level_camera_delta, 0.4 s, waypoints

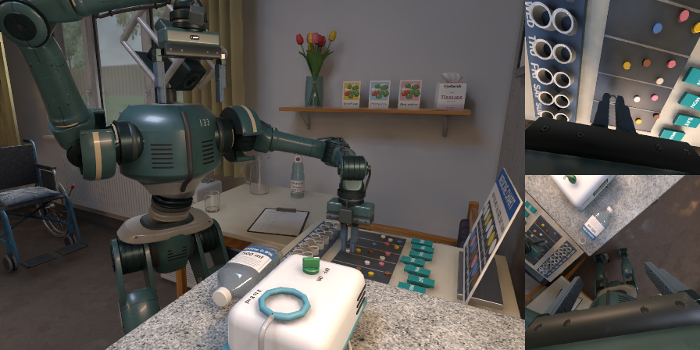R -138 2 692, 0 100 0, -83 0 -56, 110. L 225 384 829, 1 100 -1, 86 -1 -51, 12. Base. Camera 1287, 0 23 97, 100 0 0

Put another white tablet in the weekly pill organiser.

R500500500 L496486594500500500488 B500500500
